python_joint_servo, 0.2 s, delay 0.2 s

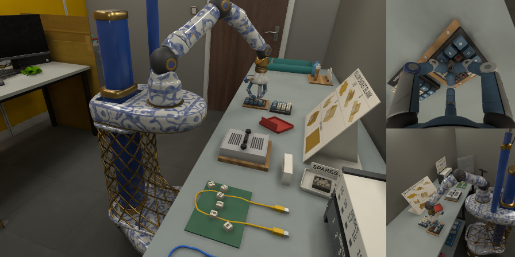R joints -58 49 -14 85 15 47 -67, 411 403 36, 0 0 -100, -27 96 0, 11, tips 0 -14 133, 12 7 133, -11 6 133. Torso joints 548. Base. Camera 492 -889 521, -28 83 -48, 94 33 2
arm.servo_j([-1.018, 0.858, -0.248, 1.491, 0.255, 0.825, -1.169])
arm.gripper.move(0.011)
arm.move_thumb(0.000, -0.014, 0.133)
arm.move_index(0.012, 0.007, 0.133)
arm.move_middle(-0.011, 0.006, 0.133)
torso.move(0.548)
base.move(0.000, 0.000, 0.000)

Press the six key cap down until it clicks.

arm.servo_j([-1.016, 0.875, -0.242, 1.493, 0.258, 0.806, -1.170])
arm.gripper.move(0.000)
arm.move_thumb(0.000, -0.007, 0.133)
arm.move_index(0.006, 0.003, 0.133)
arm.move_middle(-0.004, 0.002, 0.133)
